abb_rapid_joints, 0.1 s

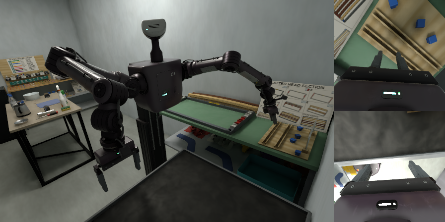R joints -3 123 -7 107 -69 29 111, 387 -476 1042, 0 0 -100, 0 -100 0, 110. L joints 104 4 130 77 39 9 37, 558 530 877, 25 20 -95, 57 -82 -2, 39. Torso joints 734. Base. Camera 809 -625 1441, -69 60 -40, 69 72 -9
T_ROB_R: MoveAbsJ [-2.7,123.4,-7.4,107.2,-69.2,28.7,111.1], vmax, fine, tool0;
T_ROB_R: g_MoveTo 110.0;
T_ROB_L: MoveAbsJ [104.4,3.7,129.8,77.2,39.2,8.6,37.4], vmax, fine, tool0;
T_ROB_L: g_MoveTo 39.1;
Set_torso [734.1];
Set_base [0.0,0.0,0.0];

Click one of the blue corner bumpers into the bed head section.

T_ROB_R: MoveAbsJ [-2.5,123.4,-7.5,107.3,-69.3,28.7,111.1], vmax, fine, tool0;
T_ROB_L: MoveAbsJ [98.0,4.5,127.1,61.3,41.6,12.7,51.0], vmax, fine, tool0;
Set_base [-0.2,-0.1,0.0];
